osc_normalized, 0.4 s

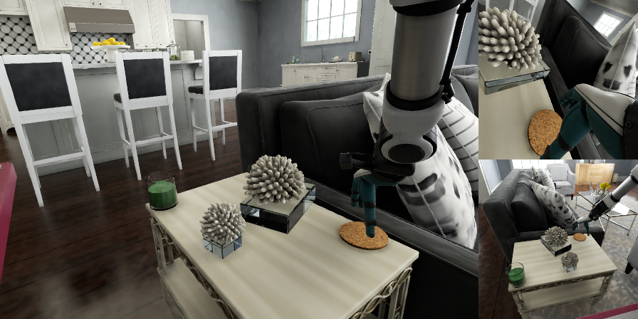R 943 -99 54, 0 0 -100, 71 71 0, 96, tips 16 -12 123, 21 106 124, 4 106 126, -13 107 121. Camera 439 -380 373, 53 78 -33, 81 -58 -5

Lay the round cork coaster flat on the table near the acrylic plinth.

[0.008, 0.002, -0.001, 0.000, 0.000, 0.001, -1.00, 0.000, 0.000, 0.000, 0.000, 0.000, 0.000, 0.000, 0.000, 0.000, 0.000, 0.000, 0.000]
